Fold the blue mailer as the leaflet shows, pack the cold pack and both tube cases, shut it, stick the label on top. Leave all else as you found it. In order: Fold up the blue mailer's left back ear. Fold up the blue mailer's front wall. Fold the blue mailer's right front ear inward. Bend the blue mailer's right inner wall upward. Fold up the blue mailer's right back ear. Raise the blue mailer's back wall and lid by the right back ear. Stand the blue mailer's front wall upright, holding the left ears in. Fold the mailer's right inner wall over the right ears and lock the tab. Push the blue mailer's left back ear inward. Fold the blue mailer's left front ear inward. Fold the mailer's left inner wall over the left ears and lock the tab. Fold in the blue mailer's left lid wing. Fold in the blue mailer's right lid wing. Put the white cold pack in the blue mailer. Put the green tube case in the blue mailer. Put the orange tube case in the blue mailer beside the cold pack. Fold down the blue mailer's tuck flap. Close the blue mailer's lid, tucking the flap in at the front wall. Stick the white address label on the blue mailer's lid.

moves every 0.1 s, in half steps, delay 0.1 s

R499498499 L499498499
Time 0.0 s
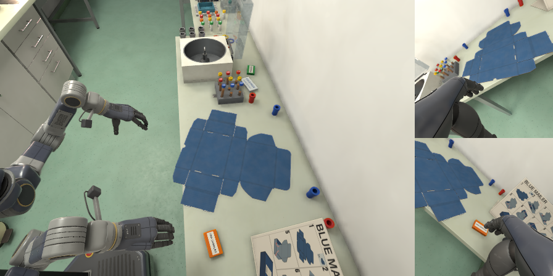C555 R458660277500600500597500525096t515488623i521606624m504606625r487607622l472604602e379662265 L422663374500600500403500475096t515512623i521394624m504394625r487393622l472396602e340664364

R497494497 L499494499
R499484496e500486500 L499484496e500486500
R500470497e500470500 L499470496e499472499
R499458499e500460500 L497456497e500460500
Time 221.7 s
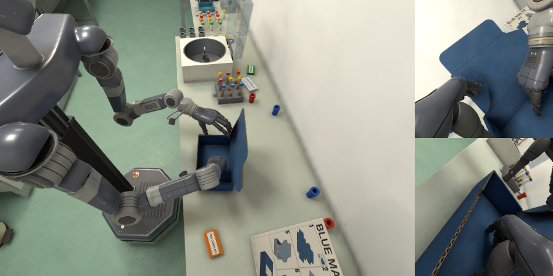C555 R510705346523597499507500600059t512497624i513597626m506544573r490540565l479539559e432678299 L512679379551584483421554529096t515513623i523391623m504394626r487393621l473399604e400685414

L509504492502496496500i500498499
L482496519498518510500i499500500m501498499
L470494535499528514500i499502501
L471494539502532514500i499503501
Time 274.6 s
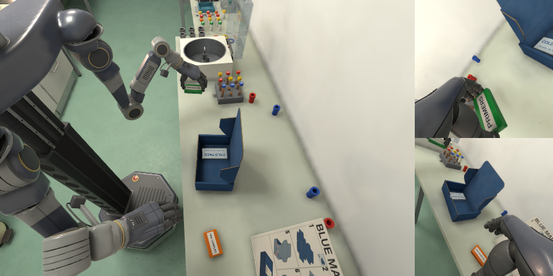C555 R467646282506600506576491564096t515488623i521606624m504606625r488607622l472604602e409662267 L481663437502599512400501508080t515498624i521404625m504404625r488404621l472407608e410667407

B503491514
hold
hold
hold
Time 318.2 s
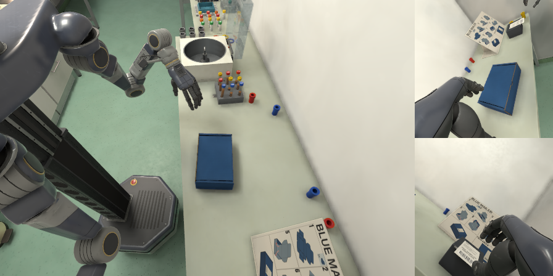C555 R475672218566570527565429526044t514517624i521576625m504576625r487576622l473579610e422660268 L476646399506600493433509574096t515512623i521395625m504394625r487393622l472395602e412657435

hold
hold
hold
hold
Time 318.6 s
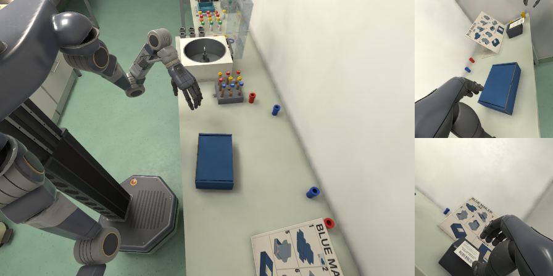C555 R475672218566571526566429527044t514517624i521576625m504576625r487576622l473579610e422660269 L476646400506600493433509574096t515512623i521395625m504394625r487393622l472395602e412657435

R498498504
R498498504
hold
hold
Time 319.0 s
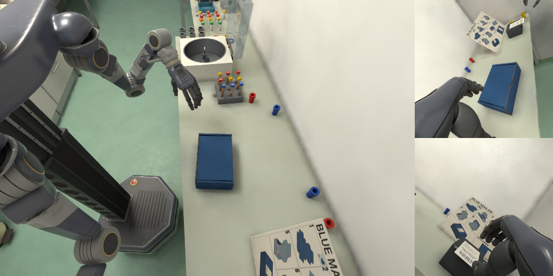C555 R475672219566571526566429526044t514517624i521576625m504576625r487576622l473579610e422661269 L477646399506600493433509574096t515512623i521395625m504394625r487393622l472395602e412657435

hold
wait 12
R515530502503498492500
R535562503508498482500
R542574502508498479500
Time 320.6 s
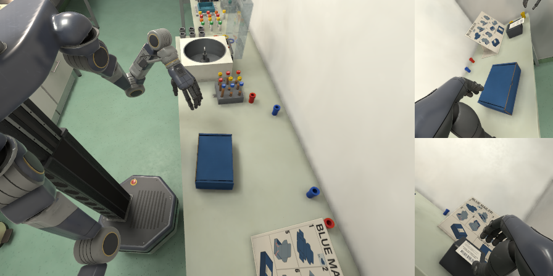C555 R479679219570565529560424525044t514517624i521576625m504576625r487576622l473579610e423660268 L476646400506600493433509574096t515512623i521395625m504394625r487393622l472395602e412657435

R541568504507498481500
R538542509505498488500
R535516515
R532504517
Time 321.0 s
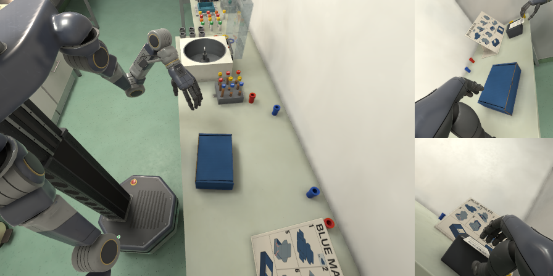C555 R489688221575557533552418523044t514517624i521576625m504576625r487576622l473579610e424658265 L477646399506600493433509574096t515512623i521395625m504394625r487393622l472395602e412657435

R530502516
R518500511
hold
hold
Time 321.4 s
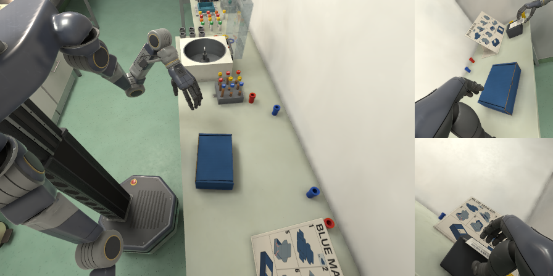C555 R493689223575557533553418523044t514517624i521576625m504576625r487576622l473579610e426658266 L477646399506600493433509574096t515512623i521395625m504394625r487393622l472395602e412657435

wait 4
Rt501505500i500495500m500496500r500495500l500497500
hold
Rt500505500i500495500m500496500r500495500
Rt500504500i500495500m500496500r500494500l500497500
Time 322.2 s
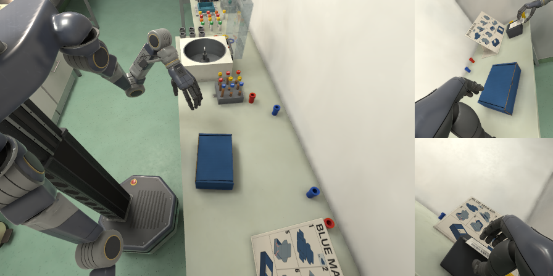C555 R493689223575557533553418523036t515521624i521572625m504572625r487572622l473576610e426658266 L476646399506600493433509574096t515512623i521395625m504394625r487393622l472395602e412657435

Rt500503500i500495500m500496500r500495500
Rt500503500i500495500m500496500r500494500l500497500
Rt500504500i500495500m500496500r500494500l500497500
Ri500495500m500496500r500494500l500496500
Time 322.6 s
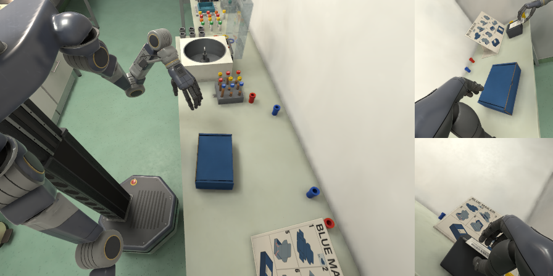C555 R493689223575557533553418523027t515525624i521566625m504568625r487566622l473573610e426658266 L476646399506600493433509574096t515512623i521395625m504394625r487393622l472395602e412657435

Rt500504500i500495500m500496500r500494500l500496500
Rt500504500i500495500m500496500r500494500l500495500
Rt500504500i500495500m500496500r500494500l500495500
Rt500504500i500495500m500496500r500494500l500494499
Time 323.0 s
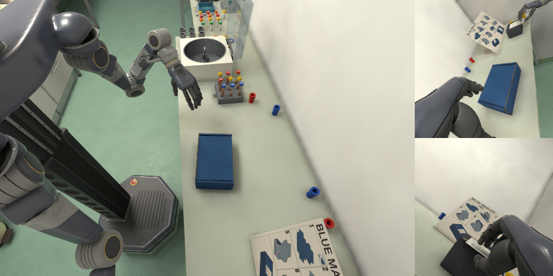C555 R493689223575557533553418523017t515530624i521560626m504563625r487558622l472568610e426658266 L476646399506600493433509574096t515512623i521395625m504394625r487393622l472395602e412657435

Rt500504500i500494500m500496500r500494500l500494499
Rt500504500i500494500m500496500l500494500
Rt500504500i500494499m500496500
Rt500504500m500496500l500495500
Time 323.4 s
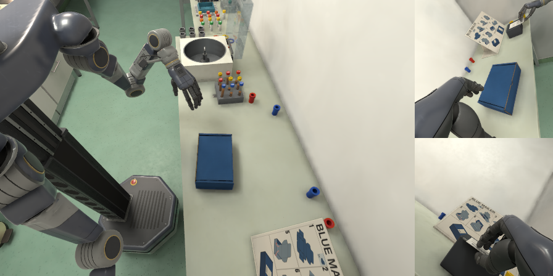C555 R493689223575557533553418523007t515534624i521553626m504558625r487552622l472560609e426658266 L476646399506600493433509574096t515512623i521395625m504394625r487393622l472395602e412657435

Rt499500500i500499499m500496500l500494500
Rt500499500m500496500l500494500
Rm500496500
Rt501512496i499494498m500499499r500497500l500496500
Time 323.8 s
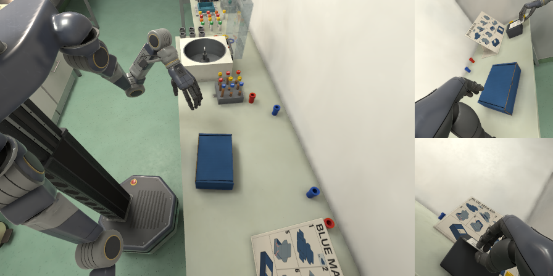C555 R493689223575557533553418523004t515534625i521553625m504554625r487551622l472555609e426658266 L476646399506600493433509574096t515512623i521395625m504394625r487393622l472395602e412657435

Rt502526490i499488495m500497497
Rt504536483i498482492m500493495
Rt504530485i498480490m500492495r502493497
hold
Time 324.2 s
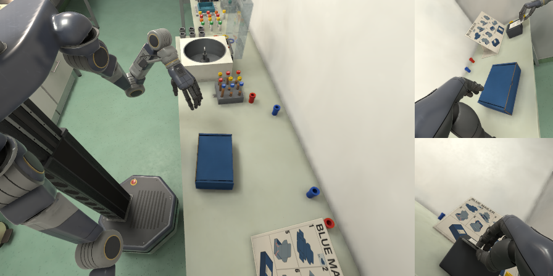C555 R493688223575557533552418523000t516540623i522553625m504553624r487550623l472551609e426658266 L476646399506600493433509574096t515512623i521395625m504394625r487393622l472395602e412657435

Rt504527486i498479490m501492496r502493496
Rr501492496
Rr501493496
hold
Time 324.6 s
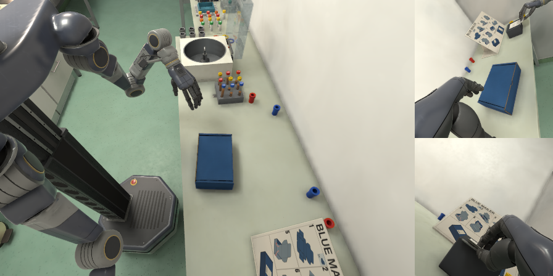C555 R493688223576557533552418523000t515541623i520553625m504552624r488549622l472551609e426658266 L476646400506600493433509574096t515512623i521395625m504394625r487393622l472395602e412657435

R501500501
R507488502498502507500
R513476502495502510500
R518464502494500511500t503527487m500495498r500496498
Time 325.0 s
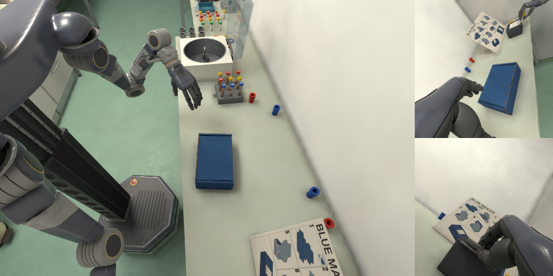C555 R494685223573560531555420524000t516542623i520552625m505551623r488547621l472551609e426659268 L476646399506600493433509574096t515512623i521395625m504394625r487393622l472395602e412657435

R522456504495500512500
R525450504497500511500t502525488i499478489
R530446503497500508500
R532442503495500507500t502523488m500492495
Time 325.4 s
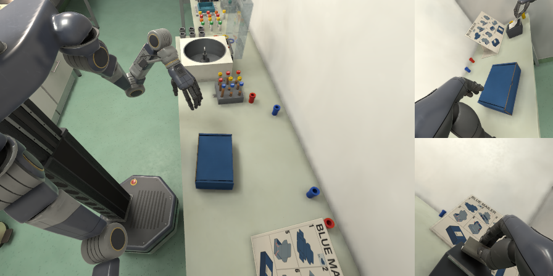C555 R500675224568567530562426526000t515544622i520553626m504553625r488544619l472551609e429658270 L476646399506600493433509574096t515512623i521395625m504394625r487393622l472395602e412657435

R528440504497500505500
R515438502
R499438501500500497500
R470440497502500490500
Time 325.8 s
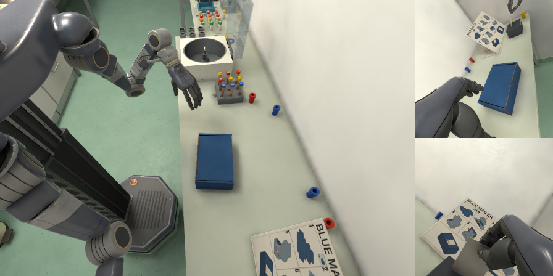C555 R504662224566569529563428527000t515544622i520553626m503553624r488544619l472551609e432657270 L477646399506600493433509574096t515512623i521395625m504394625r487393622l472395602e412657435

R455448495505500488500
R468472497
hold
R499500501501500499500
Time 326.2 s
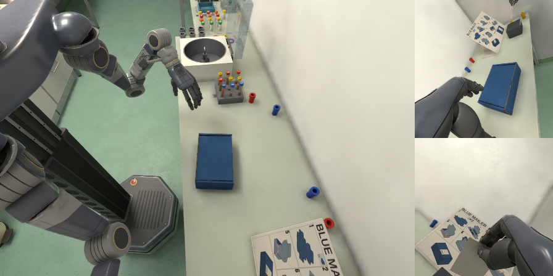C555 R498655223570565530559424526000t515544622i520553626m503553624r488544619l472551609e431657270 L476646399506600493433509574096t515512623i521395625m504394625r487393622l472395602e412657435

hold
Rt502522489i499477488r500500501
R499498501
hold
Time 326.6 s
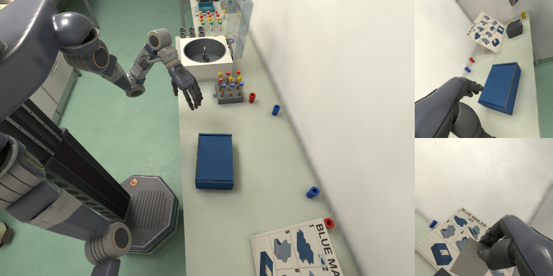C555 R498655224570564530559423525000t515543622i520552625m503553624r488544620l472551609e431657270 L477646399506600493433509574096t515512623i521395625m504394625r487393622l472395602e412657435

Rm502491495r500502501
hold
hold
hold
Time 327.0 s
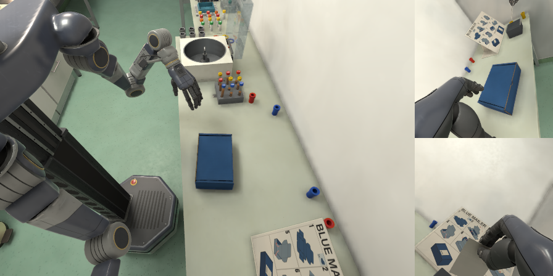C555 R498655224570564530559423525000t515543622i521552625m504553624r488546621l472551609e431657270 L477646399506600493433509574096t515512623i521395625m504394625r487393622l472395602e412657435

hold
hold
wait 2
R502500541500502500500 Lt500492502i500504501m500503500r500503500l500502501
R505500581500504500500 Lt500482502i500512501m500512500r500512500l501509505
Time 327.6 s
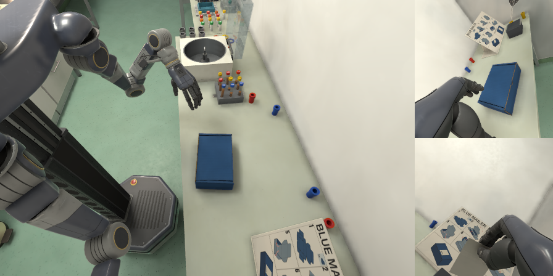C555 R498655224571564530559423525000t515543622i521552625m504553624r488546621l472551609e430659273 L477646399506600493433509574096t515512623i521395625m504394625r487393622l472395602e412657435

R507500598500506500500 Lr500512500
R507500598 Lt500488500i500508499m500511500r500512500l500507503
R507500595499504499500t502521490r500499499 Lt500490500i500508499m500512500r500512500l500510503
R507500592499506499500 L501502499501502501500t500487500i500510500m500512500r500512500l500512502
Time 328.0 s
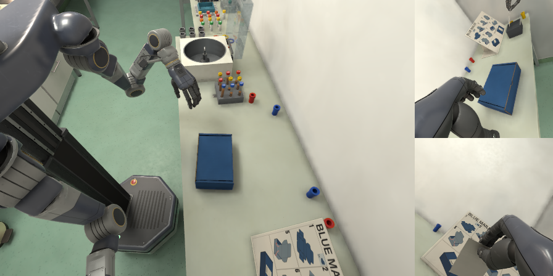C555 R500656246571565527560424523000t515543622i521552625m504553624r488546621l472551609e416666289 L476646400506600493433509574071t515494625i521409626m504407625r487408622l473406608e412657435

R506502594501506499500 L523510496503514503500t500493500i500511500m500512500r500512500l500512501
R507502595501504499500 L547522493504526504500t500496500i500511500m500511500r500510500l500508499
R509502594500504500500 L557528492505530506500t500498500i500505500m500505500r500505500l500502499
R509500594500506500500 L557528492504532507500i500504500m500504500r500504500l500502500
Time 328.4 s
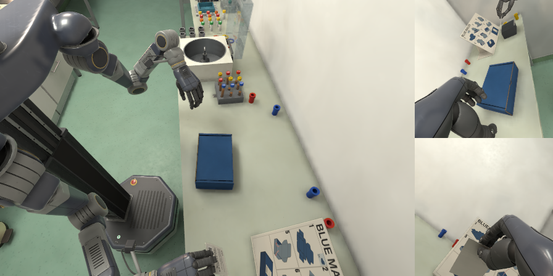C555 R502656267572565524561424521000t515543622i521552625m504553624r488545620l472551609e396668295 L483650399502600495443505582047t515485625i521422626m504422626r487422622l473421609e420653439

R506500594501506499500 L556526490504532507500t500501500i500501500m500501500
R505500592501506499500 L556526490505532506500t500494499i500505499m500503499
R507502592 L556526490505532506500t500498500i500501500m500501500
R507502592499504499500 L556526490505532506500t500493499i500504500m500502500
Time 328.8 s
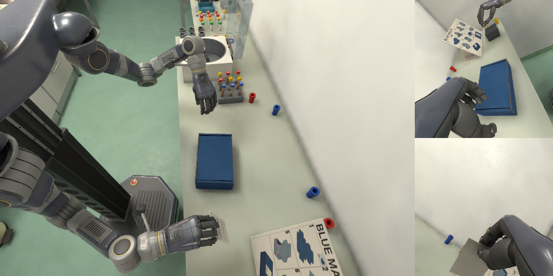C555 R504656288573565521562424518000t515543622i521552625m504553624r488545620l472551609e381666292 L496656397495600499465499594041t515481624i521426625m505425625r487425622l473422609e434645442

R507502592500506500500 L556526490505530506500t499501500i500499500m499500500
R508500590500506500500 L554526492503530506500i500499500
R507498583500506497500 L549524491503528506500m500499500
R506498575 L544522493504526504500e556458482
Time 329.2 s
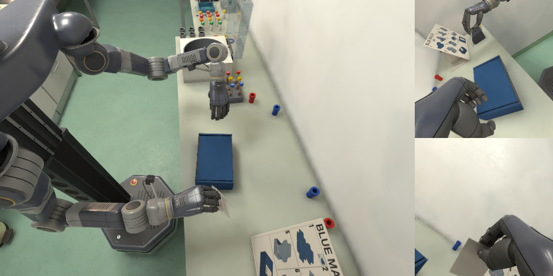C555 R506657308574565518563424516000t515543622i521552625m504553624r488545620l472551609e378665290 L509662395489599503489495599040t515481624i521426625m504425625r487425622l473422609e448636439

R504500571500504500500 L534516493504520502500
R504502571
R504500571500504500500 L500500500500502500500
R503500572
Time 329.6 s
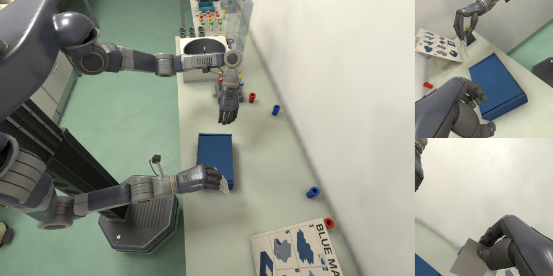C555 R508657324574565516563424514000t515543623i521552625m504553624r488545620l472551609e381666294 L515665395488599507500493600041t515481624i521425625m504425625r487425622l473422609e454632437

R503500572500502500500
R504500574500504500500
R505502581t502520491i498477488
R505502590501504499500
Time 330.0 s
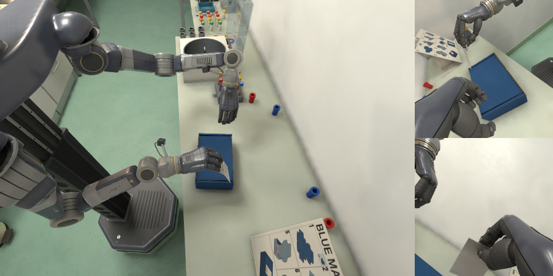C555 R509658340575565513564424512000t515543623i521552625m504553624r488545620l472551609e392668291 L515665395488599507501493600041t515481624i521425625m504425625r487425622l473422609e454632437

R505500592501506499500
R506496588501506499500
R504494555
R498496518
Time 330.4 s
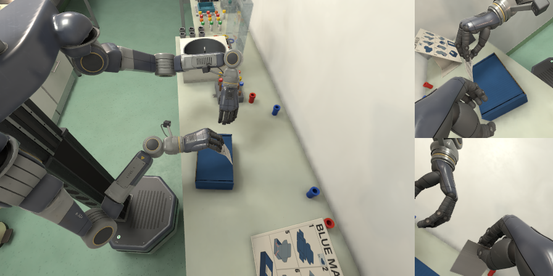C555 R511658359576564511563423510000t515542623i521551625m504553624r488545620l472551609e421664283 L515665395488599507501493600041t515481624i521425625m504425625r487425622l473422609e454632437

hold
hold
hold
hold
